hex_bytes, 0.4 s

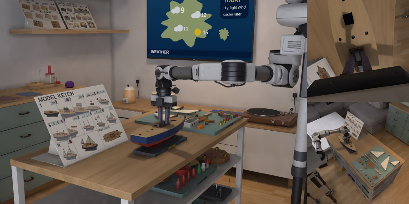R 47 404 1610, 0 100 0, 85 0 -53, 22. Base. Camera 521, 0 19 98, 100 0 0

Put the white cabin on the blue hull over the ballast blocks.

8B97EB67380080080070D800800800
